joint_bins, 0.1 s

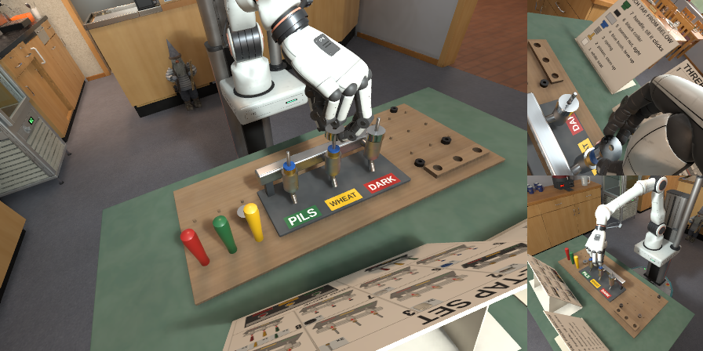R joints 11 9 102 21 52 -75, 646 -4 201, 0 0 -100, 86 51 0, 32, tips 22 39 176, 33 92 178, 9 91 178, -14 61 80, -31 59 73. Torso joints 462. Base. Camera 1019 -262 518, -69 16 -70, 36 92 -14

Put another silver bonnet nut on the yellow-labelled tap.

128 129 131 131 124 126 32 128 128 128 128 128 128 128 128 128 128 128 128 128 128 128 128 128 128 128
